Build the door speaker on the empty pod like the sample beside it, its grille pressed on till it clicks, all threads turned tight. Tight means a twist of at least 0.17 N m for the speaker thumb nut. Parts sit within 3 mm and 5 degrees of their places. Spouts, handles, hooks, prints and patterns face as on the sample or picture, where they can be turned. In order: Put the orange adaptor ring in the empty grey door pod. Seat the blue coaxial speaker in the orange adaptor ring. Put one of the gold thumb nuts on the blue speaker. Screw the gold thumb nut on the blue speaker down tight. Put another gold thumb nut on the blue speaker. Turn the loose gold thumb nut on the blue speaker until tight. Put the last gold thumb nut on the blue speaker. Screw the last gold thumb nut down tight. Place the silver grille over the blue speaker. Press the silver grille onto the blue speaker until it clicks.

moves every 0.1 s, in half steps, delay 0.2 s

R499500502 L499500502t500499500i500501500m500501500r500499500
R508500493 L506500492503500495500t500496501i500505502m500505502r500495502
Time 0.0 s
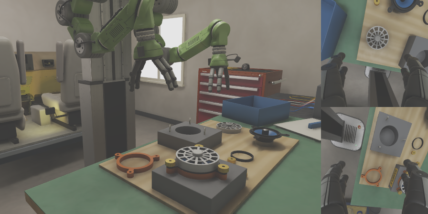C514 R495531451514599505589489456126t518426647i518574647m482574647r482426647e432498494 L567542515505599489450493414126t518574647i518426647m482426647r482574647e505510561

R521498482 L518500475506500485500t500486504i500521506m500521506r500479506e509502491
R540498464 L528500452507498470500t500496501i500506502m500506502r500494502e510506490
R554498450e529500475 L535500430507498458500t500487503i500520504m500520504r500480504e511518483
R560500435500504500500 L532500415502500449500t500506497i500490496m500490496r500510496
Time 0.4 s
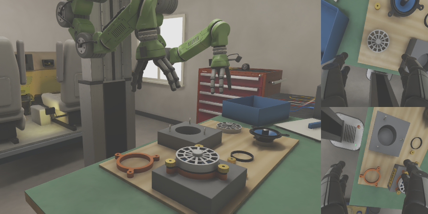C514 R499531447514599505589490456126t518426647i518574647m482574647r482426647e436498490 L571542510516599493450502413110t518565649i518438651m482438651r482561651e507510560

R558498422500506500500 L523498403496504444500t500497500i500503500m500503500r500497500
R538496412498512499500 L509498398486508442500t500509497i500486496m500486496r500514496
R510498405499518497500 L493500399476512444500i500492497m500492497r500508497
R477498408499524497500 L478500402467518448500
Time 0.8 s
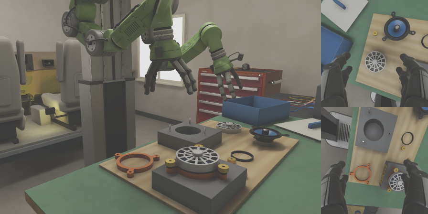C514 R511531432514599505587490452126t518426647i518574647m482574647r482426647e449496478 L577542491550586491453519414112t518565648i518437650m482437650r482563650e507517557

R454498412498528499500 L467500405462526452500
R439498419497528501500 L459500408459530458500
R431498426497528501500 L451500410457534461500
R424498434498528499500 L446502414455538465500
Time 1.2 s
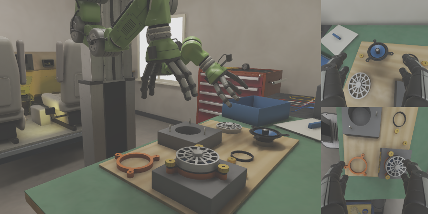C514 R503531413515599503577490437126t518426647i518574647m482574647r482426647e451495470 L573542470572560465446516417125t518571647i518429647m482429647r482571647e503522563

R420498439498530499500e484512480 L443504417454542466500e494508528
R414500445497530501500 L439502419456548472500
R413500451499528502500 L434502424461554479500
R414498461499526502500 L436504434471554487500
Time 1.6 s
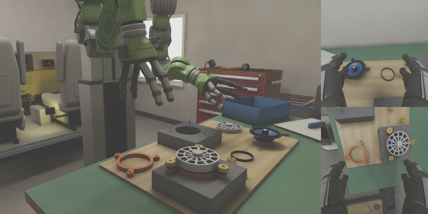C514 R487531400516599499562489422126t518426647i518574647m482574647r482426647e448497466 L561541451567528432427507432126t518571647i518429647m482429647r482571647e502525569

R426498469499522502500 L443504442481548492500
R434498476499520502500 L450502450488544496500
R448498483500516500500 L462502461494536499500
R462498491500512500500 L475498475497524501500
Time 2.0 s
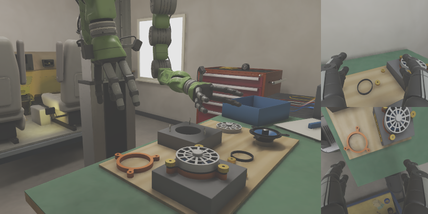C514 R470531392515599496547490412126t518426647i518574647m482574647r482426647e444497464 L548542436538512408408504462126t518571647i518429647m482429647r482571647e502525568

R473498495499508502500 L483496482500516500500
R477498497499506502500 L483496486502514501500
R477498497499506502500 L482496488502514501500
R475500496500508500500 L483494486502514501500
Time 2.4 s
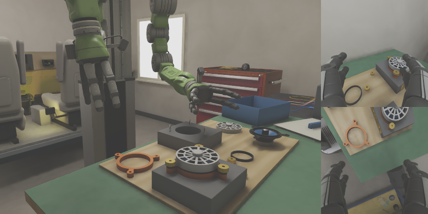C514 R465531390515599495542490410126t518426647i518574647m482574647r482426647e442497463 L544542432528512405404503472126t518571647i518429647m482429647r482571647e504513563

R475500496500508500500 L483496484502514501500
R475498496500506500500 L482498483504514502500
R466498495499508502500 L476498478507518504500
R453498495499514502500 L463494467513526505500
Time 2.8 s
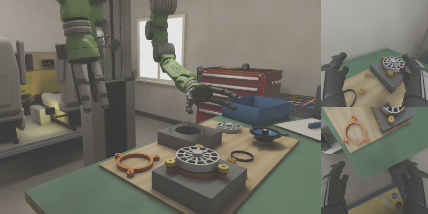C514 R459531389514599495537490408126t518426647i518574647m482574647r482426647e441497463 L539541428517515403402503483126t518571647i518429647m482429647r482571647e505502557

R440498493500518500500 L454494459518534505500
R440498493498516499500 L450496462523532503500
R447498497500514500500 L455500465529526502500
R454498500500512500500 L462496468531520501500
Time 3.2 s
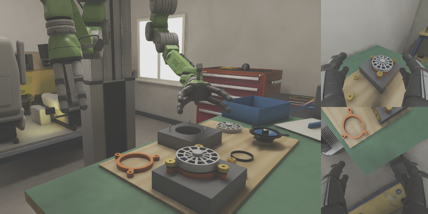C514 R447531387514599493527489404126t518426647i518574647m482574647r482426647e438498463 L530540420496527404400501504126t518571647i518429647m482429647r482571647e509492547

R457498500499512502500 L469498474534514500500
R459498501499512502500e490494501 L476498481535508498500e502488479
R465498502500510500500 L483498489530502496500e501486473
R480498503500506500500 L495496497518500496500e501488482
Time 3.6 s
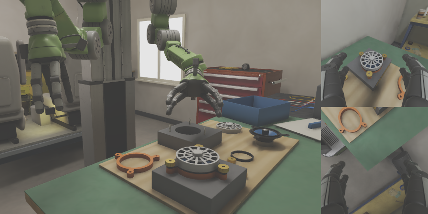C514 R439531386513599492519489402126t518426647i518574647m482574647r482426647e435497463 L524541415488546412401499513126t518571647i518429647m482429647r482571647e510490541

L499498502
hold
hold
hold
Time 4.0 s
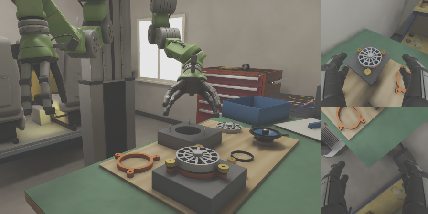C514 R437531386513599491517489402126t518426647i518574647m482574647r482426647e435497463 L523541414489553416401500513126t518571647i518429647m482429647r482571647e510488539

hold
R500496504 L498496504
hold
L500498504
R500498504
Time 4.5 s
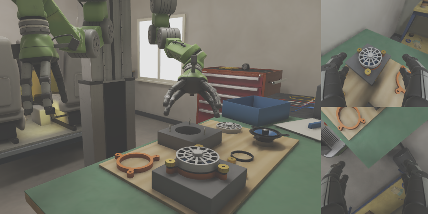C514 R437531386513599491517489402126t518426647i518574647m482574647r482426647e435497463 L523541414489553416401500513126t518571647i518429647m482429647r482571647e510488539

hold
L498498504
L494490503503500499500
L484480505
L460480503510500499500
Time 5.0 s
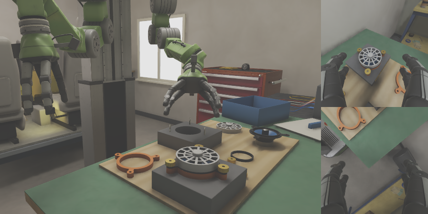C514 R437531386513599491517489402126t518426647i518574647m482574647r482426647e435497463 L523541414489553416401500513126t518571647i518429647m482429647r482571647e510488539

L434490505517502498500
Re500498500 L411492505522502496500e480508491
L397496506525502495500
L392510508527502496500
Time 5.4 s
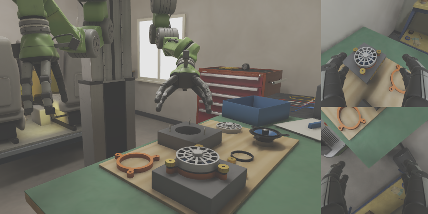C514 R437531386513599491517489402126t518426647i518574647m482574647r482426647e435496463 L513538415489560421401500514126t518571647i518429647m482429647r482571647e507489539

L394528507529502497500
L410558506524502497500
L431580506519502499500
L453592507512502499500
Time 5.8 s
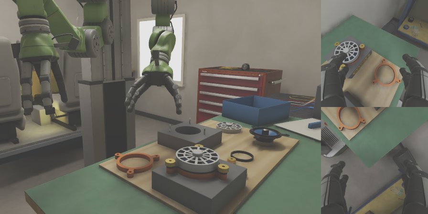C514 R437531386513599491517489402126t518426647i518574647m482574647r482426647e435496464 L490544416491576435401501515126t518571647i518429647m482429647r482571647e501487533

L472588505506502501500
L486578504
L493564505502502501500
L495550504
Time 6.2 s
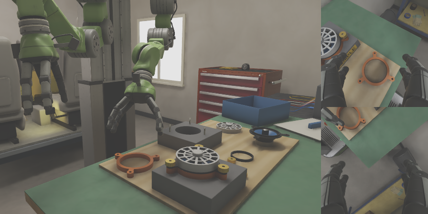C514 R437531386513599491517489402126t518426647i518574647m482574647r482426647e435496464 L483561416491580440401500516126t518571647i518429647m482429647r482571647e499492528

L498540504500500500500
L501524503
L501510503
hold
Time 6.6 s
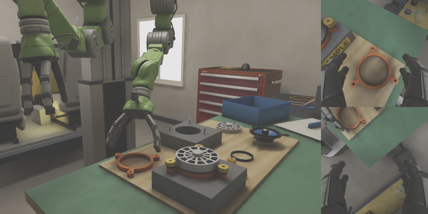C514 R437531386513599491517489402126t518426647i518574647m482574647r482426647e435496464 L482571416490580441401500516126t518571647i518429647m482429647r482571647e498495525

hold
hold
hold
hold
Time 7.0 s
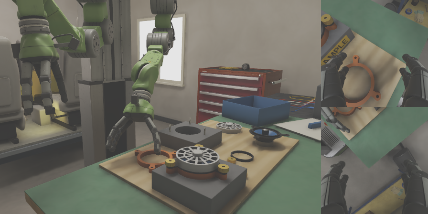C514 R437531386513599491517489402126t518426647i518574647m482574647r482426647e435496464 L482572416490580441401500516126t518571647i518429647m482429647r482571647e498495525

L508488506e504504509
L519478510e508508518
L541480520e516508529
L560490528500502500500e521506532
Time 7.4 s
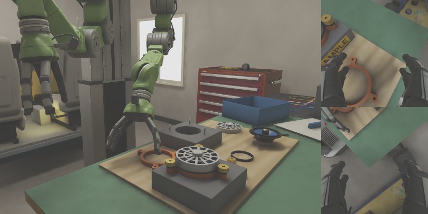C514 R437531386513599492517489402126t518426647i518574647m482574647r482426647e435497464 L483570417490580441401500516126t518571647i518429647m482429647r482571647e499496527

L564498532
L556502528
L540506519
L527508512
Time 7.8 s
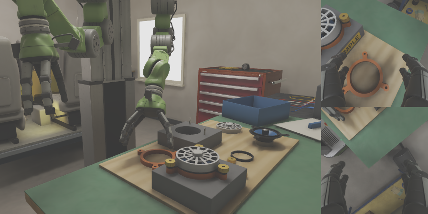C514 R437531386513599491517489402126t518426647i518574647m482574647r482426647e435496464 L496569422489580441401500517126t518571647i518429647m482429647r482571647e503497534

L514504508
hold
hold
hold
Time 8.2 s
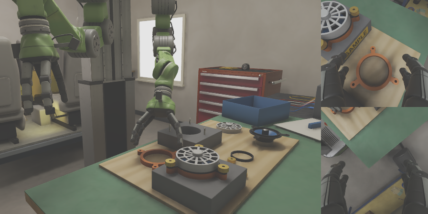C514 R437531386513599492517489402126t518426647i518574647m482574647r482426647e435496463 L499570424490580441401500517126t518571647i518429647m482429647r482571647e504497535

L499508502498502499500
L499518502
L499526502
L499528502
L498528504
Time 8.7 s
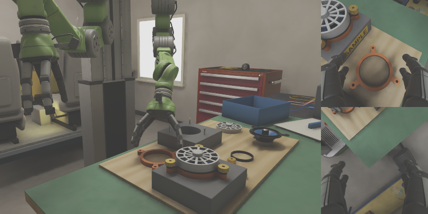C514 R437531386513599491517489402126t518426647i518574647m482574647r482426647e435496464 L499573424489580441402500518126t518571647i518429647m482429647r482571647e504499534

L499520502
L501516503
L501514503
hold
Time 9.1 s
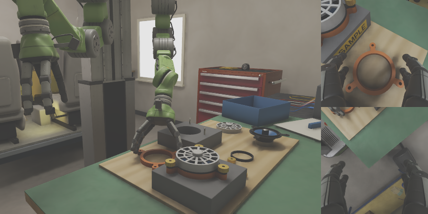C514 R437531386513599491517489402126t518426647i518574647m482574647r482426647e435496464 L499578424489580441402500518126t518571647i518429647m482429647r482571647e504500533

hold
hold
L500502504t500494500i500506500m500506500r500494500
Lt500488500i500511500m500511500r500489500
Lt500494501i500509502m500509502r500492502
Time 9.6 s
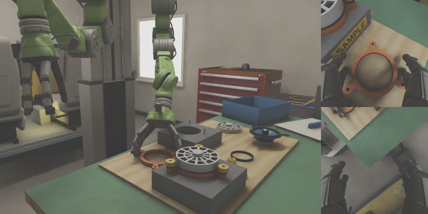C514 R437531386513599491517489402126t518426647i518574647m482574647r482426647e435496464 L499579424489580441402500518125t518571647i518429647m482429647r482571647e504501533

L501500503t500479503i500531503m500531503r500469503
Lt500502500i500502500m500499500r500501500
Lt500503499i500499498m500496499r500504499
Lt500507497
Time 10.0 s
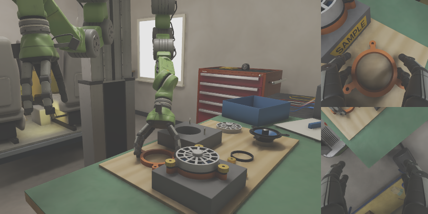C514 R437531386513599491517489402126t518426647i518574647m482574647r482426647e435496464 L499580424489580440402500518089t518555649i518449650m482440648r482561648e504501533

Lt500495500i500509499m500512501r500488501
Lt500472500i500539497m500542499r500458499
Lt500500499i500497499m500498499r500501499
L499494502t500507499i500486499m500501499r500498499
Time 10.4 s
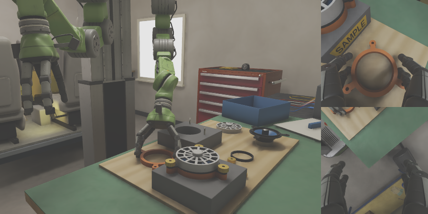C514 R437531386513599491517489402126t518426647i518574647m482574647r482426647e435496464 L499580424489580441402500518093t518557647i518448647m482440648r482561647e504501533

L499478502
L501456503r500496499
L505432507500496500500m500504500r500496500
L511416517500490500500r500495500
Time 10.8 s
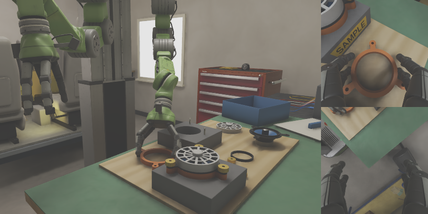C514 R437531386513599492517489402126t518426647i518574647m482574647r482426647e435496464 L499576424489580441402500518101t518559647i518442647m482438646r482561646e504500534

L526408537500476500500m500505500e498482554
L540414556500462500500r500495501e498500572
L554442572500450500500m500506501r500495501
L561470581500444500500m500507501r500494501
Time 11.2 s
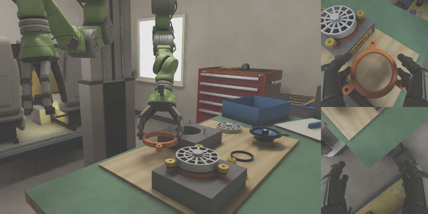C514 R437531386513599492517490402126t518426647i518574647m482574647r482426647e435497463 L503561429496580440400500507102t518559647i518441647m482438646r482561645e504496545

L564490584500440500500
L563498582500440500500r500493502
L559502577501444498500m500508502
L553504570501452498500r500492502
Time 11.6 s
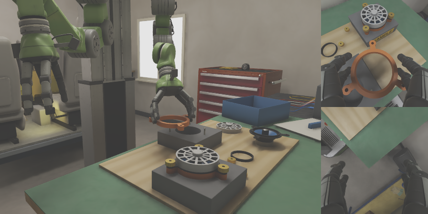C514 R437531386513599492517489402126t518426647i518574647m482574647r482426647e435497463 L516555445519580443405500468102t518559647i518441647m482439646r482561646e504495559

L545508560500458500500
L536512551500466500500m500509502r500491502
L524514536501476498500
L515516524501486498500
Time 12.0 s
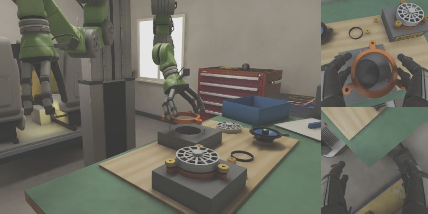C514 R437531386513599492517489402126t518426647i518574647m482574647r482426647e435497463 L527556458536580451420499440102t518559647i518441647m482439646r482561646e504495565

L508512511m500510501r500490501
L503506506500498500500
hold
Lm500511501r500489501
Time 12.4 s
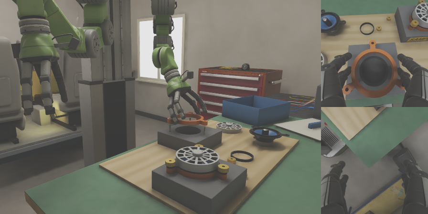C514 R437531386513599491517489402126t518426647i518574647m482574647r482426647e435497463 L530559462540580455426500433102t518559647i518441647m482439646r482561647e504496566

L499500502e500490496
L499506502500498500500
L498512499r500488501
L497516501m500512501
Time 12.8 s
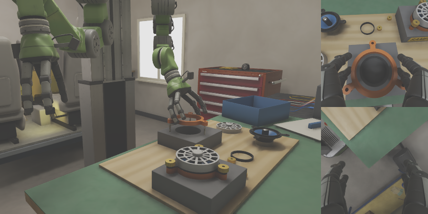C514 R437530386513599491517489402126t518426647i518574647m482574647r482426647e435496463 L530559462541580455426500433102t518559647i518441647m482439646r482561646e504495565

L499516502
L501516503r500488501
L501516503m500513502
L500518504r500487502
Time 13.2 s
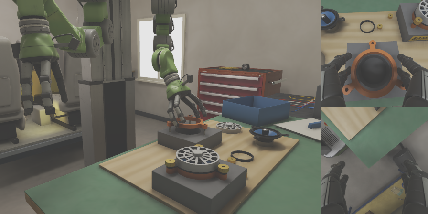C514 R437531386513599491517489402126t518426647i518574647m482574647r482426647e435496463 L529563461541580456427500432102t518559647i518441647m482439646r482561646e504496564

L498518504
L499514502m500514502r500486502
L499512502
hold
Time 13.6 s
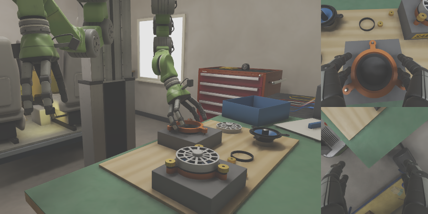C514 R437531386513599491517489402126t518426647i518574647m482574647r482426647e435496463 L529567462541580456427500432102t518559647i518441647m482439646r482561646e504497564

Lm500515502r500485502
hold
L501500503
hold
Lm500516501r500484501
hold
L501502503
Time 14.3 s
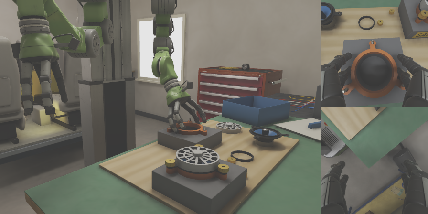C514 R437531386513599491517489402126t518426647i518574647m482574647r482426647e435496463 L529568461541580456427500432102t518559647i518441647m482440646r482561646e504498564

Lm500517502r500483502
Lm500517502
hold
Lr500482502
Lt500505499i500494500m500495500r500504500
Lt500511500i500489500m500488500r500511500
Lt500514500i500486500m500483499r500517499
Lm500484498r500517498
Lm500493499r500511498
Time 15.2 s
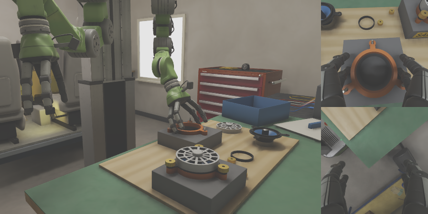C514 R437531386513599491517489402126t518426647i518574647m482574647r482426647e435496463 L529568462541580456427500432123t518570647i518431647m482429646r482570646e504498564

Lm500502501r500500501
Lm500505502r500495502
Lr500494502
Lr500496501
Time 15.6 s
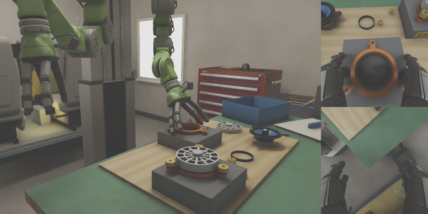C514 R437531386513599491517489402126t518426647i518574647m482574647r482426647e435496463 L529568462541580456427500432126t518574647i518426647m482424646r482578646e504498564

L501492503
L501478503m500501500e500502504
Re500500500 L499466502e501508507
L499462502
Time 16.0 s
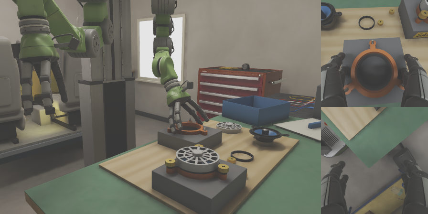C514 R437531386513599491517489402126t518426647i518574647m482574647r482426647e435496463 L530566462541580456427500432126t518574647i518426647m482425647r482574647e504498564

L499468502
L501482503
hold
hold
